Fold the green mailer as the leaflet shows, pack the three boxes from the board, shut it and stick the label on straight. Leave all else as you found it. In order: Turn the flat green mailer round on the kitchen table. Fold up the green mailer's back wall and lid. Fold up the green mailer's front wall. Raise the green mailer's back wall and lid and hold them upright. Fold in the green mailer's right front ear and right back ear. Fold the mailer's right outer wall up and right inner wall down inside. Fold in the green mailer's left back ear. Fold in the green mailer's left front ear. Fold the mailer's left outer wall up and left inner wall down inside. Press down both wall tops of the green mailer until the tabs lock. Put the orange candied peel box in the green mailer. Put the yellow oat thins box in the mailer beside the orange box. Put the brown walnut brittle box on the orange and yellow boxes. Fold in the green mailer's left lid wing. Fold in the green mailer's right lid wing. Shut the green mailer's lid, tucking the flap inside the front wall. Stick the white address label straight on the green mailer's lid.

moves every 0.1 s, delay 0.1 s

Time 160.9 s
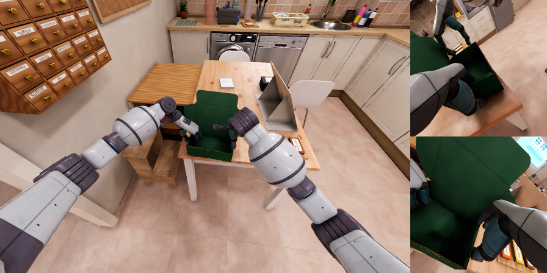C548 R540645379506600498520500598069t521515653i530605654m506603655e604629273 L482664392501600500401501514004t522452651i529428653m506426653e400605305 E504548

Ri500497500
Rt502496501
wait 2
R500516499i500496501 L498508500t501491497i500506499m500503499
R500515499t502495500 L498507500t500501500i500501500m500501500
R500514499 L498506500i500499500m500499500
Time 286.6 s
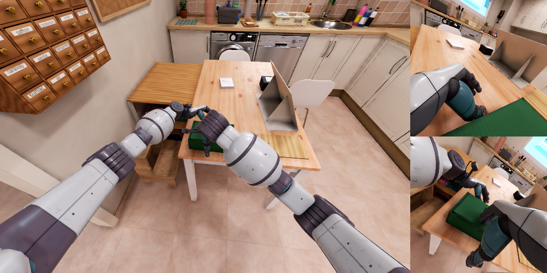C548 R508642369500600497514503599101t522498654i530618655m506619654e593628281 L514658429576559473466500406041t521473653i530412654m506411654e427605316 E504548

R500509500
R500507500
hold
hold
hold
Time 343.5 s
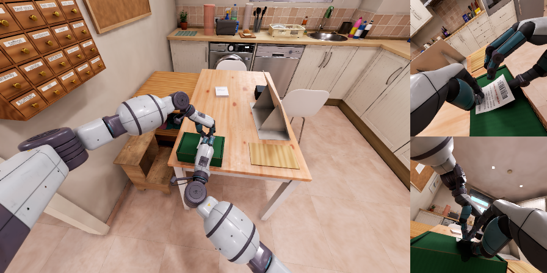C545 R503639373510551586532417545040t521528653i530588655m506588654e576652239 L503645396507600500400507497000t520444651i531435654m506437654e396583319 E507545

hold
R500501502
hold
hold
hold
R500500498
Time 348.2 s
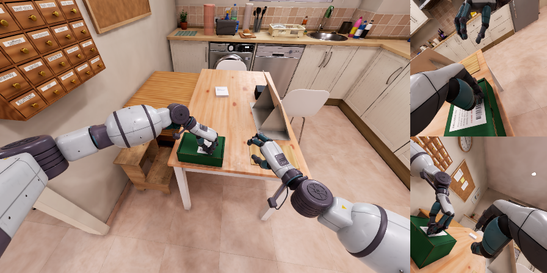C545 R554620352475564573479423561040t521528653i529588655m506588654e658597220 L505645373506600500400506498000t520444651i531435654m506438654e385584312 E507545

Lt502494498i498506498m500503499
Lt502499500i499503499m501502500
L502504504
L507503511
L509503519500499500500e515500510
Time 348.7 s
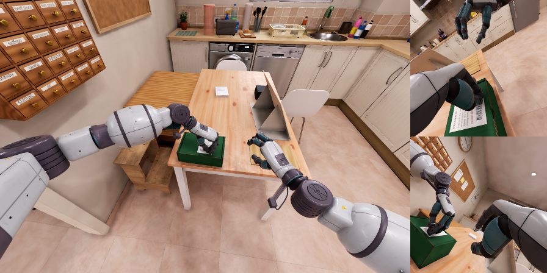C545 R554620352475564573479423561040t521528653i529588655m506588654e658597220 L507645375507600500400507498000t521446652i530433655m506438654e387584314 E507545

L509503524e516499511
L506503526e517500510
L506503525e518501510
L505503525e518501509
L505503524e517501509
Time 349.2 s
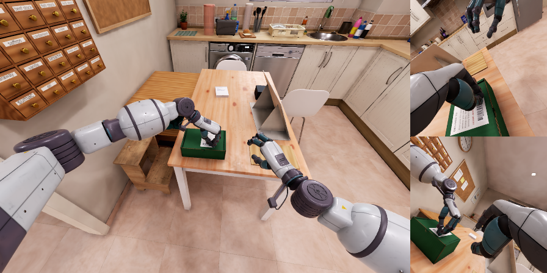C545 R554620352475564573479423561040t521528653i529588655m506588654e658597220 L511645387507600500400507497000t521446652i530433655m506438654e396584319 E507545

L503503520e513500507
L500503513
L494503503
L488503491
R499500500 L482503483t502498500m500499500
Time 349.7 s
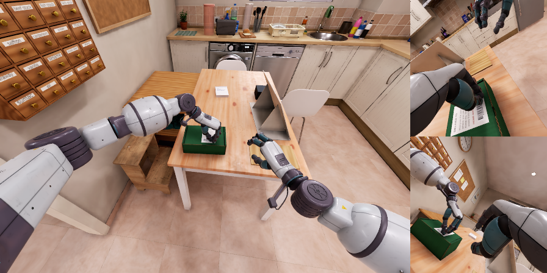C545 R554620352475564573479423561040t521528653i529588655m506588654e658597220 L509645391507600500400507497000t520446652i530433655m506438654e397584319 E507545

L478503480t502497499m500500499
L478503479
L478503478t502496499i500505498
L479503478t502493498i500507498m500502499e475496485
L480503479t502492497i499508497e477495485
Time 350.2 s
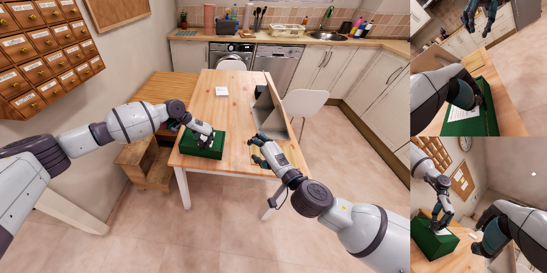C545 R553620352475564573479423561040t521528653i530588655m506588654e658597220 L498645380507600501400507497000t520445652i530433655m506436654e384583311 E507545

L483503484t502493498m500503499e483497488
L488503492i499507497
L495503502t503491497i500509497
L500503513t503492497i500508497
L504503521
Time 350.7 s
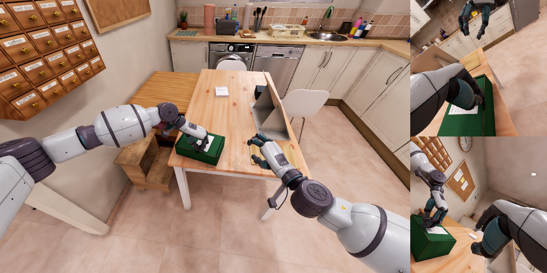C545 R553620352475564573479423561040t521528653i530588655m506588654e658597220 L494646378507600501400507497000t520445652i530433655m506437654e380582309 E507545

L505503524
L505503526t502488496i499511496m501506498
L505503526t502492497i499508497m500502499
L505503525e518499512
L505503524t502493498i499507497e517498512
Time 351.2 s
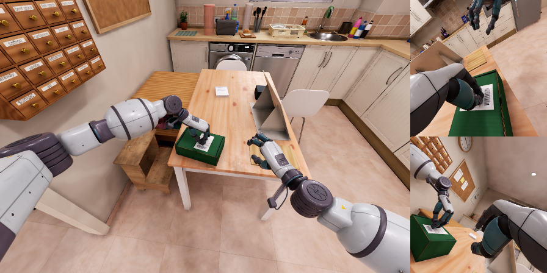C545 R553620352475564573479423561040t521528653i530588655m506588654e658597220 L497645391507600500400507497000t521445652i530433655m506438654e389583315 E507545

L504503519t502490496i499509496m500503498e513499509
L503502511t502488496i499511496
L500498506t502487495m501504498
L500492503t503485494i499513495
L500489501t503488495i499511495m501504498
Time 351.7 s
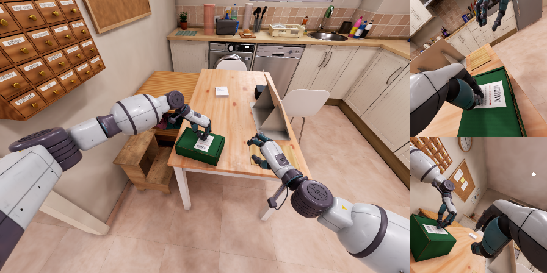C545 R553620352475564573479423561040t521528653i529588655m506588654e658597220 L498643396507600500400507497000t520444652i530433655m506437654e393582318 E507545

Lt503487495i499512495
Lt504484494i500513495m500505498
Lt504481492i500515494m500506497
hold
L500499500t503485494i498513495m501505497
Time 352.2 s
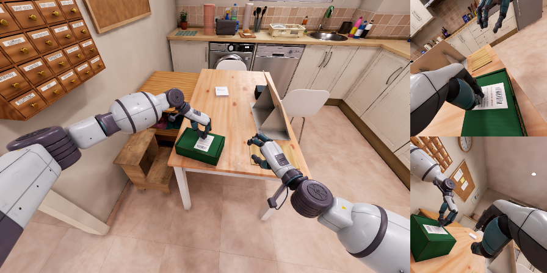C545 R553620352475564573479423561040t521528653i530588655m506588654e658597220 L498642396507600500400507497000t520444652i531434655m505438654e393581318 E507545

L495488500t503493497i499507497m501499499
L488474501t501511500i500492500m500489501
L481467501500500499500t501526501i501481500m499473504
L478467500500499498500t501524502i501479501m499477503e481485494
L472468500500497496500t500521501i500484500m500485499e475486489
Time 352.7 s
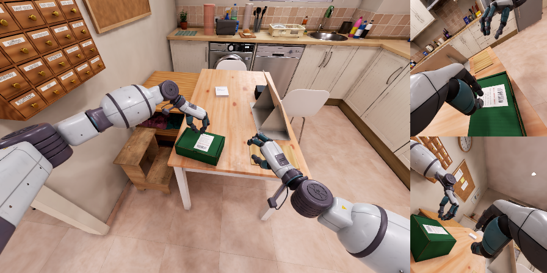C545 R553620352475564573479423561040t521528653i530588655m506588654e658597220 L490629396508600501400508497027t521464653i531418655m505415657e386576316 E507545

L467470499500496493500i499493500e470490482
L462473498500495492500t500505500
L460473498500494491500
L460473498500494491500t500500501i499501500
L461474498500495491500
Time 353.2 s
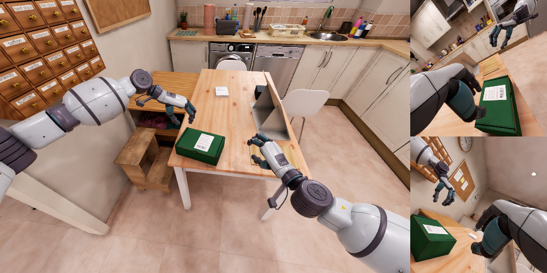C545 R554620352475564573479423561040t521528653i530588655m506588654e658597220 L471613395522597504403522487042t521473653i530411655m505411654e369572304 E507545

L475482499500497494500i500501500e481494484
L490494500
hold
hold
hold
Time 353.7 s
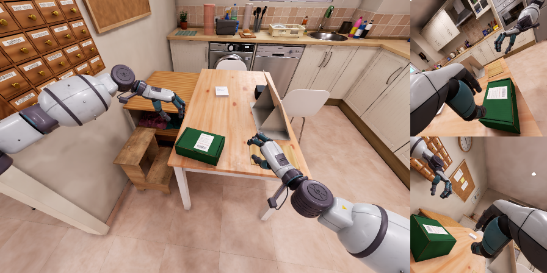C545 R553619352475564573479423561040t521528653i530588655m506588654e658597220 L465608395527596504405527485041t521473654i530412655m505411654e364570299 E507545

hold
hold
hold
hold
hold
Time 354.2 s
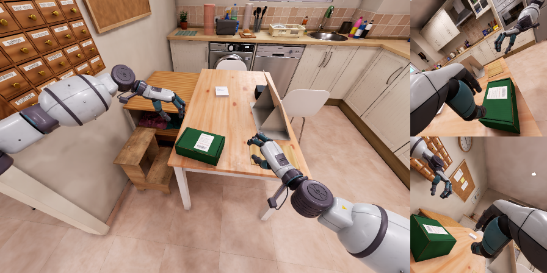C545 R553619352475564573479423561040t521528653i530588655m506588654e658597220 L465608395527596504405527485041t521473654i530412655m505411654e364570300 E507545

hold
hold
hold
hold
hold
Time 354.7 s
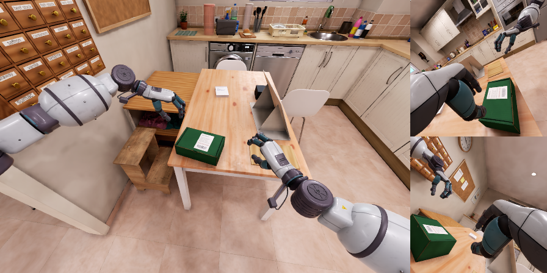C545 R553619352475564573479423561040t521528653i530588655m506588654e658597220 L465608395527596504405527485041t521473654i530412655m505411654e364570300 E507545

done
